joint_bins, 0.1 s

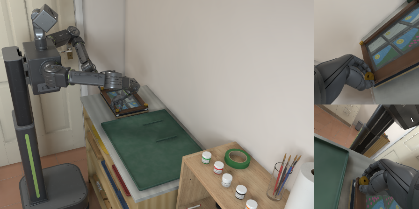R joints 92 32 -122 83 134 -73 -119, 442 -149 899, 0 0 -100, -88 47 0, 20, tips 12 22 105, 20 55 105, 5 56 104, -8 34 55, -18 33 49. L joints 92 44 -126 128 30 -73 114, 441 160 898, 0 0 -100, -98 -18 0, 19, tips 13 -23 105, 20 -55 105, 5 -55 105, -8 -34 54, -18 -33 49. Torso joints 769. Base. Camera -143 -1773 2000, 40 75 -52, 90 -44 6

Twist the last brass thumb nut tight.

131 139 126 140 130 150 154 4 129 133 125 128 126 127 128 126 127 128 128 128 129 128 127 130 141 127 126 126 160 87 10 128 126 127 128 129 127 128 129 128 128 128 128 128 128 127 127 128 128 128
